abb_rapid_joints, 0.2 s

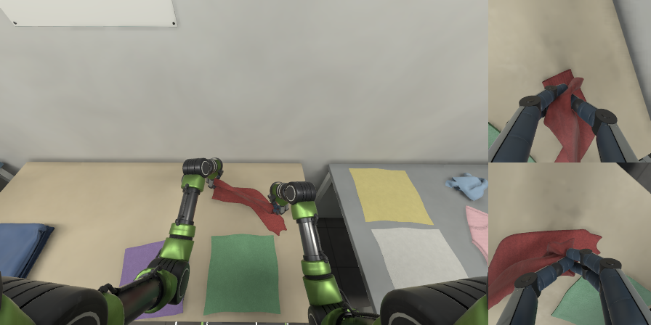R joints -7 -4 113 19 -74 151, 484 -136 880, 0 0 -100, -80 -60 0, 0, tips 0 -3 141, 12 4 144, -12 6 145. L joints -7 11 93 20 -62 147, 620 127 879, 14 0 -99, 81 -58 11, 0, tips 0 -1 144, 12 -11 150, -12 -21 144. Torso joints 662. Base. Head 0 52. Camera 109 0 1661, 62 0 -78, 0 -100 0
T_ROB_R: MoveAbsJ [-7.1,-3.9,113.1,19.2,-73.9,151.1], vmax, fine, tool0;
T_ROB_R: g_MoveTo 0.0;
T_ROB_R: Set_thumb [0.0,-2.6,140.6];
T_ROB_R: Set_index [11.5,3.9,144.0];
T_ROB_R: Set_middle [-11.5,6.2,145.1];
T_ROB_L: MoveAbsJ [-6.7,11.5,93.1,19.7,-61.8,146.9], vmax, fine, tool0;
T_ROB_L: g_MoveTo 0.0;
T_ROB_L: Set_thumb [0.0,-1.4,143.8];
T_ROB_L: Set_index [11.5,-11.0,150.2];
T_ROB_L: Set_middle [-11.5,-21.0,144.4];
Set_torso [661.7];
Set_base [0.0,0.0,0.0];
Set_head [0.0,51.6];

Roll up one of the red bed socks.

T_ROB_R: MoveAbsJ [-5.7,-1.3,111.4,19.8,-75.2,150.2], vmax, fine, tool0;
T_ROB_R: Set_thumb [0.0,15.3,129.7];
T_ROB_R: Set_index [11.5,-11.3,135.7];
T_ROB_R: Set_middle [-11.5,-12.8,134.8];
T_ROB_L: MoveAbsJ [-8.1,14.5,90.1,18.3,-61.3,148.9], vmax, fine, tool0;
T_ROB_L: Set_thumb [0.0,-12.6,137.7];
T_ROB_L: Set_index [11.5,11.1,140.1];
T_ROB_L: Set_middle [-11.5,-21.3,144.6];
Set_base [0.0,-0.1,0.0];
Set_head [0.2,51.6];
